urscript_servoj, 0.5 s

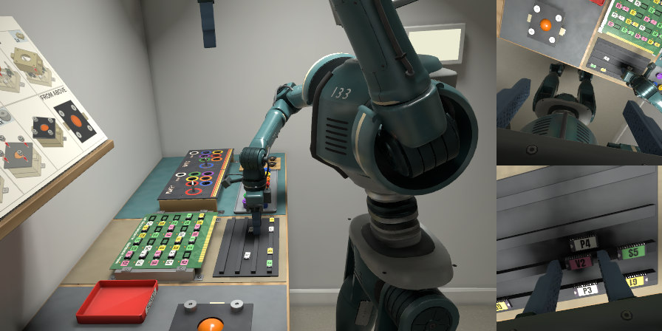R joints 44 74 -83 131 -125 71 -110, 271 -283 891, 0 0 -100, -15 -99 0, 43. L joints 157 4 -117 69 -23 103 -125, 353 0 1438, 0 0 -100, 0 -100 0, 110. Torso joints 506. Base. Camera 339 830 1482, -5 -94 -34, -100 7 -7
servoj([0.7659, 1.2950, -1.4470, 2.2826, -2.1859, 1.2355, -1.9145]) # right
rq_move(156) # right
servoj([2.7319, 0.0701, -2.0405, 1.1962, -0.4050, 1.7917, -2.1756]) # left
rq_move(0) # left
set_torso([0.506])
set_base([0.000, 0.000, 0.0000])

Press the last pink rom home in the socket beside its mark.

servoj([0.7628, 1.2924, -1.4490, 2.2786, -2.1910, 1.2317, -1.9135]) # right
rq_move(221) # right
